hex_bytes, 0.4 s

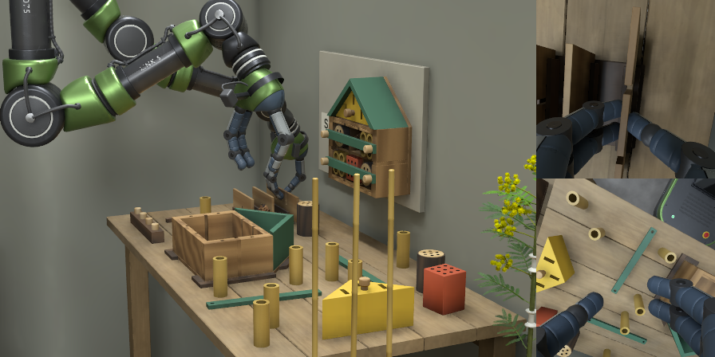R -16 294 1448, 0 100 0, -81 0 58, 40, tips 0 -29 145, 12 28 147, -12 28 147. L 32 493 2063, -15 98 12, 91 9 40, 0, tips 0 8 144, 12 -9 146, -12 -9 146. Base. Camera 555, 0 22 98, 100 1 0

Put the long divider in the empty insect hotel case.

800800800800800800AE48008008008008008008008008007FC78C632800800800FFF800800800800800800800800800800800800
